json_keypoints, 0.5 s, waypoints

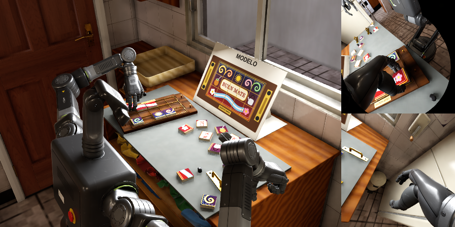R 412 -380 1035, 0 0 -100, 98 -20 0, 58, tips 15 10 125, 24 83 125, 7 83 126, -10 40 66, -22 39 60. L 400 436 944, -11 15 -98, 21 97 12, 43, tips 15 -17 124, 24 -75 125, 6 -76 125, -10 -43 56, -22 -42 51. Base. Camera -189 -882 1811, 44 72 -54, 83 -56 -7
{"right": {"points": [412.0, -380.2, 1155.4, 373.8, -372.2, 1035.4, 450.3, -387.8, 1035.4], "thumb": [14.6, 10.1, 124.6], "index": [23.6, 83.0, 125.5], "middle": [6.8, 83.2, 125.6], "ring": [-9.9, 40.2, 65.9], "little": [-21.6, 38.6, 59.8]}, "left": {"points": [413.3, 418.2, 1061.6, 407.0, 466.7, 947.5, 393.8, 405.2, 939.7], "thumb": [14.9, -17.0, 124.3], "index": [23.9, -75.4, 125.3], "middle": [6.3, -75.5, 125.2], "ring": [-10.1, -43.3, 55.8], "little": [-22.0, -41.8, 50.7]}, "base": [0.0, 0.0, 0.000]}

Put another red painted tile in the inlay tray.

{"right": {"points": [412.0, -380.5, 1155.2, 373.8, -372.3, 1035.2, 450.4, -387.9, 1035.3], "thumb": [14.6, 10.2, 124.6], "index": [23.6, 83.2, 125.5], "middle": [6.8, 83.8, 125.6], "ring": [-9.9, 40.2, 65.8], "little": [-21.4, 38.6, 59.8]}, "left": {"points": [407.3, 420.4, 1053.3, 401.2, 460.4, 937.7, 391.1, 413.1, 932.2], "thumb": [16.2, -29.3, 122.4], "index": [23.3, -68.6, 124.4], "middle": [6.5, -68.7, 123.1], "ring": [-10.2, -43.5, 55.7], "little": [-21.6, -41.8, 50.6]}, "base": [0.0, 0.1, 0.000]}
